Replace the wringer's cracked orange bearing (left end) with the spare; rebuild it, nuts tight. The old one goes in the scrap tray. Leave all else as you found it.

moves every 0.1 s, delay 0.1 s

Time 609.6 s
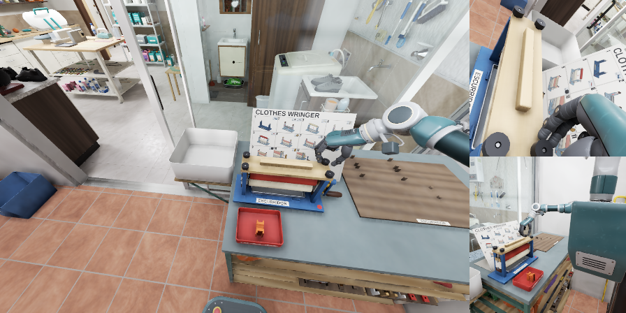C546 R582605348500600500406500534029t515525625i523569625m506568626r490540566l478539559e617552263

R498500499500443499500
R498499499500443499500
R498500498500443499500e463499549
R498500498500443499500
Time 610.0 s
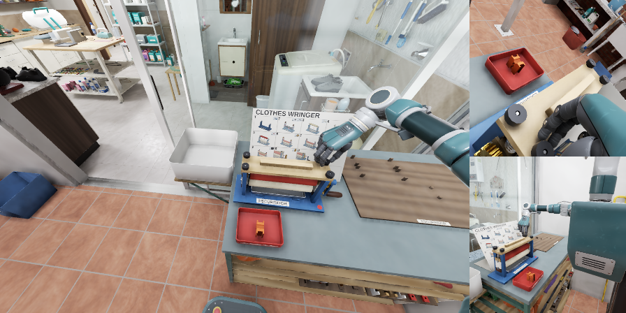C546 R581605347499600501411500455029t515525625i523569625m506568626r490540566l478539559e605552281

R499499499500443498500
R499499499500444498500e465485532
R499500498500445497500e470472523
R500498498501444497500e477470515
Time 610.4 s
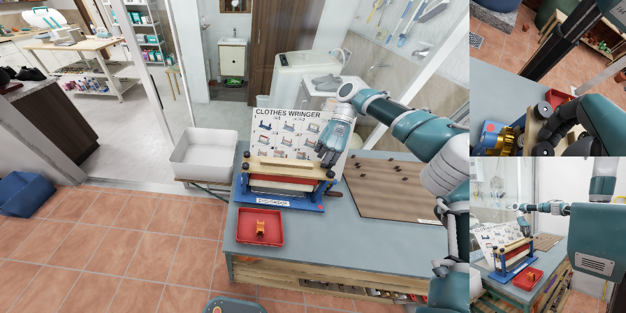C546 R581605347499600501469500405029t515525625i523569625m506568626r490540566l478539559e593546293

R500499498500451498500
R500498499499472499500
hold
R500500499500499499500
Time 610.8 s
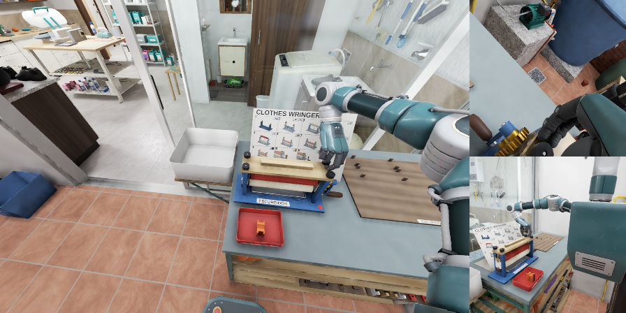C546 R582605347500600500514500401028t515525625i523569625m506568625r490540566l478539559e590542295

hold
hold
Rt500505500i500495500m500495500
R499499499501501500500t500506500
R499499499501503500500t500506500i500495500m500495500
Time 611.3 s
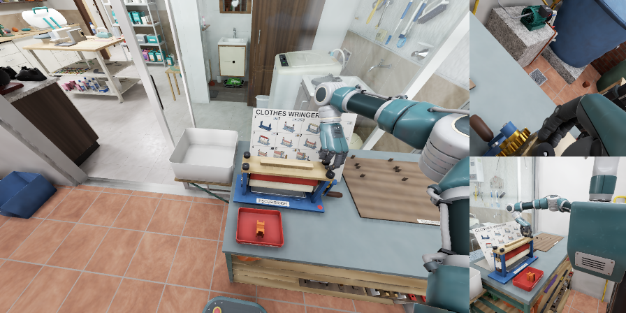C546 R582605347500600500514500401025t515527625i523567626m506566626r490540566l478539559e590542295

R499498499500504500500t500500499i500495500m500494500
R498499498500507500500i500495500m500499500
R498499498500512500500t501500499i500497500
R499499499500521500500t501512498i500497499m500495498r500500499l501500499
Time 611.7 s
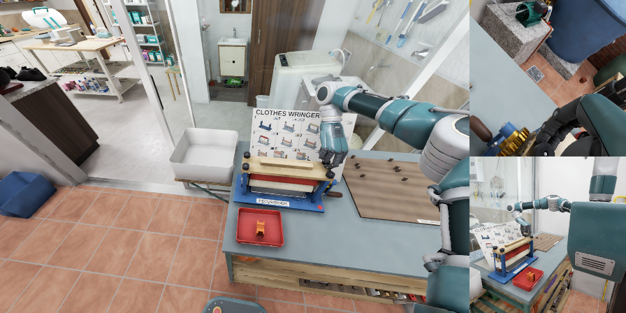C546 R582605347500600500506500400021t514526624i524562626m506563626r490540566l478539559e590543295

R499499500500530500500t502520496i499495498m500492497r500500497l501500497e502506499
R499499499501541500500t502520495i499494497m500491496
R498499498501550500500t502517495i499493497m499490495r500500497e518505488
R499499498500555501500i499492497m499489495r500500497l501501497
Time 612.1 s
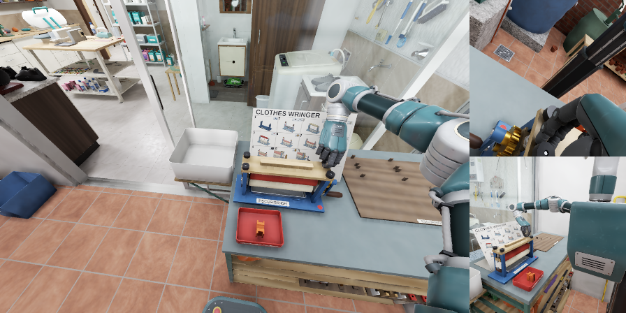C546 R582605347501600501459501409017t515531624i524562625m507564626r490540563l479539557e595545291

R499498499500556501500e529501474
R499498499500556501500t502517495m499489496r500500497
R499498499500556500500t502519494i498491497m499487495r500501497l500500498
R499497500501556500500t502521493i498490497l500500498e532496456
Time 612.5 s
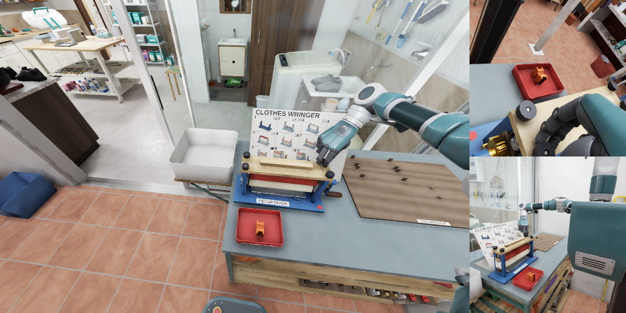C546 R582605347501600500406501466017t515531624i524562625m506564626r490540560l479540554e608545278

R499497500501555500500t502522492i498489496m500486494r500501497
R499497500501555501500l500501498e524493454
R500497500501555501500r500501498
R500497500502549500500
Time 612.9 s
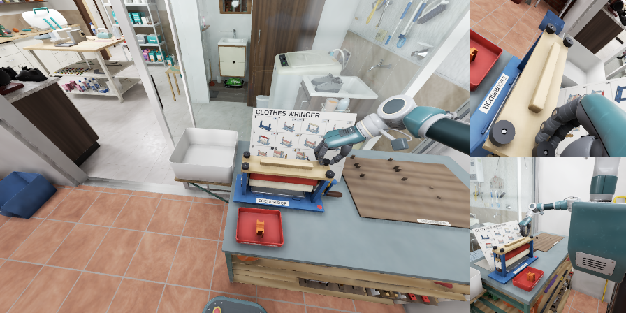C546 R581605347500600499410501543016t515532624i525562625m507564626r490541557l479540552e618542260

R500497500502542500500e507487475
R500497501501538500500i497489496r499501499l500501500
R500497500501536500500e501486488
R500497500501535499500e502496492
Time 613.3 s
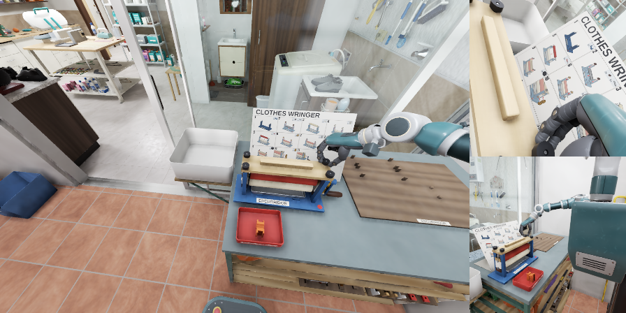C546 R581605348500600500450500587017t516531624i524562625m507564626r490542556l478541551e620536252

R500497500501534499500e502505497
R500497500500533499500e502511501
R500497500500533500500e501510504
R500498500501533500500
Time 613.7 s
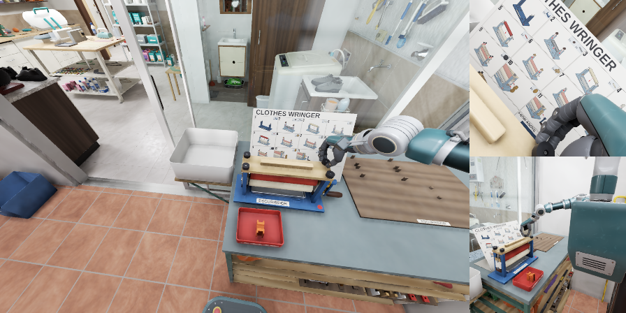C546 R581605347500600500495500600017t516531624i524562625m507563626r490543556l478542551e621539252

R500498500501532499500
R500498500500532499500
R501498500499532499500
R501498500500532499500
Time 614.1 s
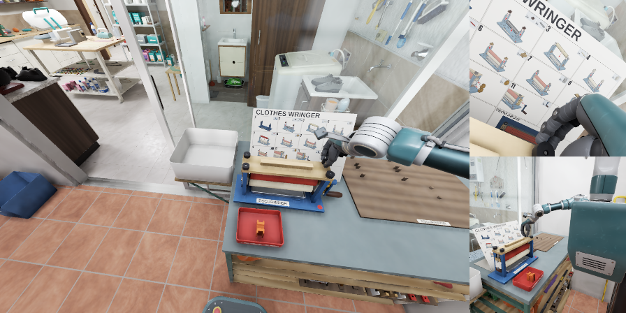C546 R581605348500600501540499592017t515531624i524562625m507563626r490543556l478542551e618538259

R501498499500532499500e487491524
R501498499500532500500
R501498499499532499500
R501498498499533499500
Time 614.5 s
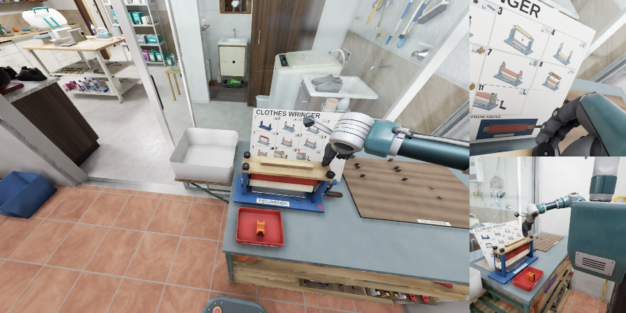C546 R581605348499600502576500566016t513530624i524560625m507563626r490543556l478542551e612536269

R500499498499533499500i498492498e482496526
R501499497499533500500
R501499497499532500500t508523492m498485493
R500499496499526499500e484497519
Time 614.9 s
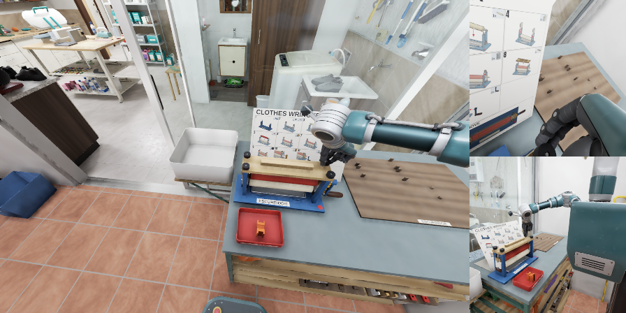C546 R582605348500600502597500526016t510531624i523559625m507564626r490543556l478542551e606535278

R500499496498518499500e487495514
R500499496498513500500t512523492e491496509
R500499496499511500500
R500499496499511499500
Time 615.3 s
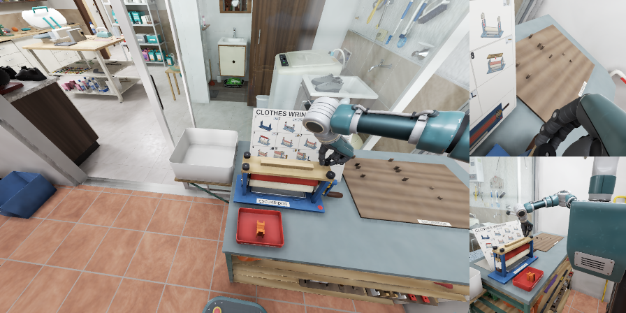C546 R582605348500600502600500502015t508531624i524559625m505563626r490543556l478542551e602534281

R499499499500497500500t514523492i498493497
hold
hold
hold
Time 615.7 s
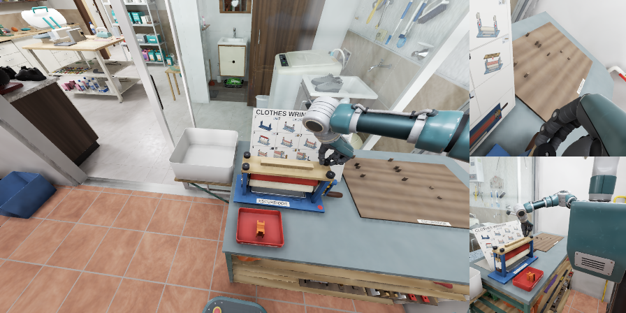C546 R581605348499600503600501503015t510531624i524559625m505563625r490543556l478542551e602534282

hold
Rt508514496i499495498m500491496
Rt501502500i500499500m500498500
R499498498t500499500i500501500m500501500
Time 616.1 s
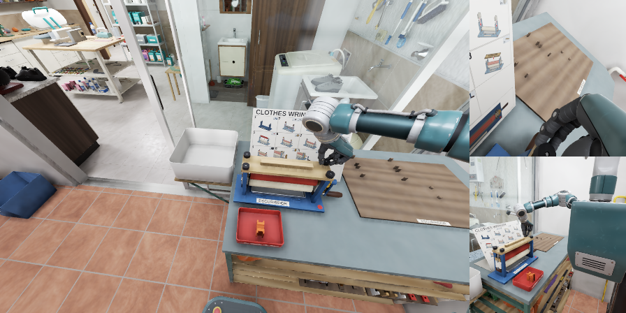C546 R582605348500600502600500503016t510530624i524559625m505563626r490543556l478542551e602534282

Rt500499500i500502500m500502500
Rt501499500i500503500m500502500
Rt501498500i500503500m500502500
Rt503493500i500509500m500507500r500499502l500499501
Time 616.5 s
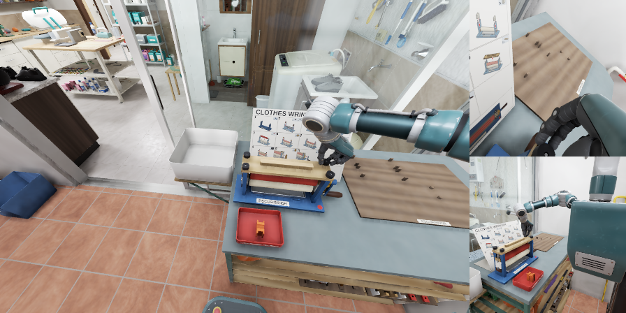C546 R582605348500600502600500503021t510528624i524562625m505566626r490543556l478542551e602534282

Rt504488500i500516500m501512500r500499504l501497503
Rt504485500i499518500m501516499r501497505l501498505
Rt503484500i499518500m501517499r500499506
Rt501483500i499517500m500518499l500500502
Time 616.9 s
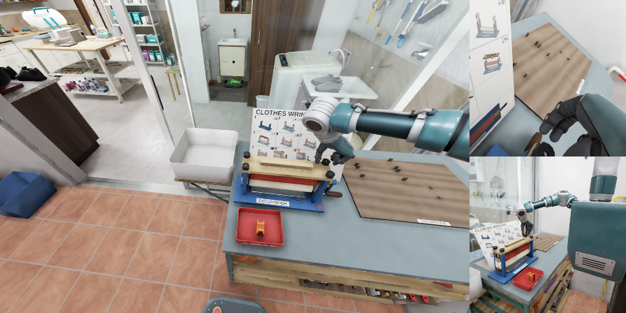C546 R582605348500600502600500503054t514513624i524581625m506582625r490540561l479539555e602534282

Rt501487500i500513500r500500504l500500502
Rm500507500r500500502
Rr500500502
Rl500500502
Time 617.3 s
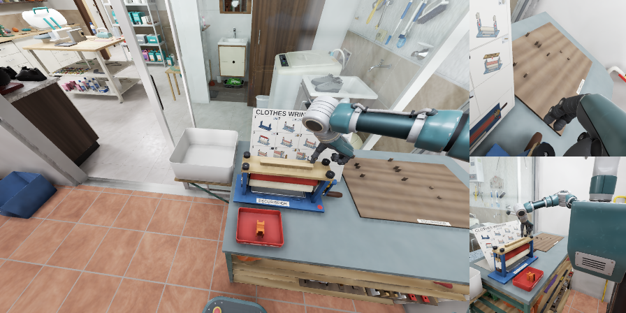C546 R582605348500600502600500503080t515500624i524594625m506594625r490540565l478539558e602534282

Rr500500501
R499497499r500500501
R499492499l501500501
R499483499500499500500
R500473496500494500500
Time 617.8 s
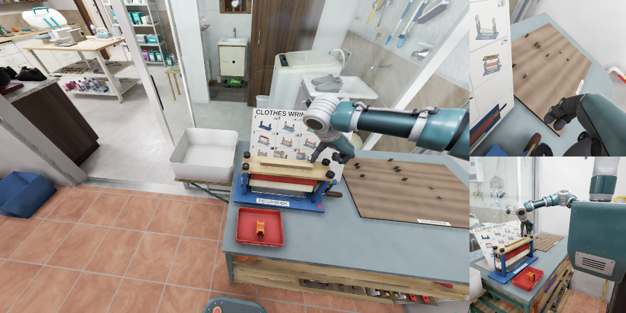C546 R582602348500600502600500503080t515500624i524594625m506594625r490540566l479539559e602533281

R502467491500485500500
R506466482500470500500e525488460
R509469476500457500500e534496444
R511473472500449500500e538509432
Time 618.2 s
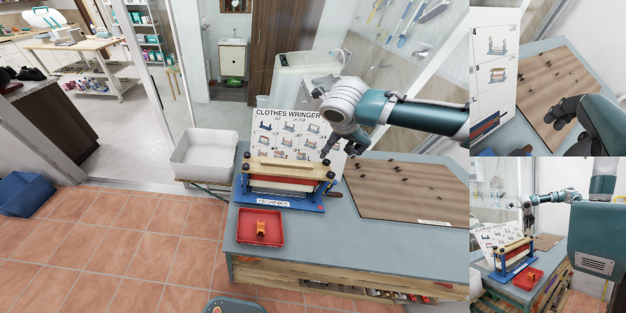C546 R584589342499600501591501541080t515500624i524594625m506594625r490540566l479539559e612529266

R510478472501449500500e535521429
R509482474501453500500e526526436
R506486479500460500500
R504490486500471500500
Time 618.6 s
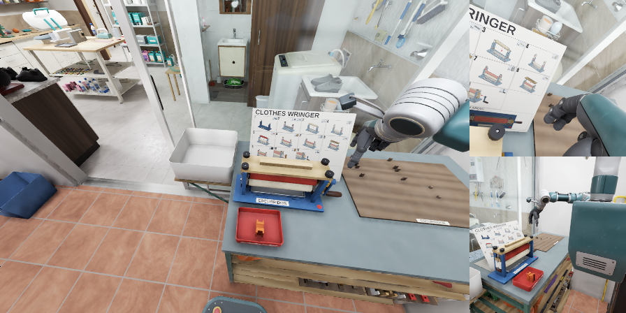C546 R588581332498600500547501589080t515500624i524594625m506594625r490540566l479539559e622537241

R502493492500483500500
R500496496500493500500
R499499498500498500500
hold
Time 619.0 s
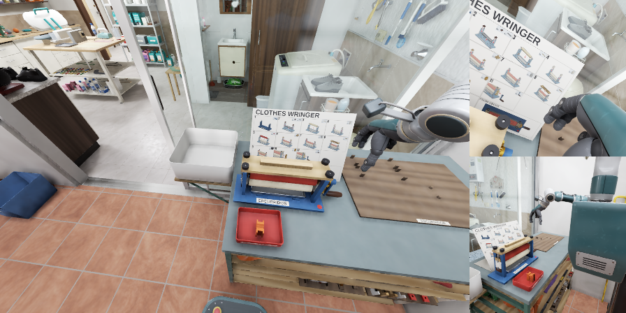C546 R589580330498600500532501595080t515500624i524594625m506594625r490540566l479539559e624541236

hold
hold
hold
hold
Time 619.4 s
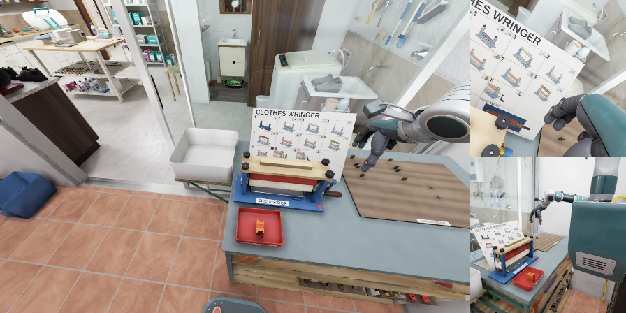C546 R589580330498600500532501595080t515500624i524594625m506594625r490540566l479539559e624541236

hold
hold
hold
hold
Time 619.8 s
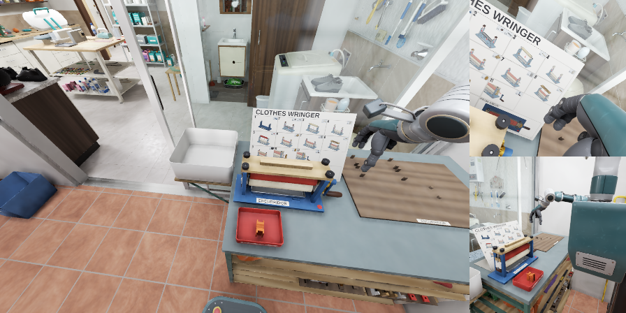C546 R589580330498600500532501595080t515500624i524594625m506594625r490540566l479539559e624541236

done
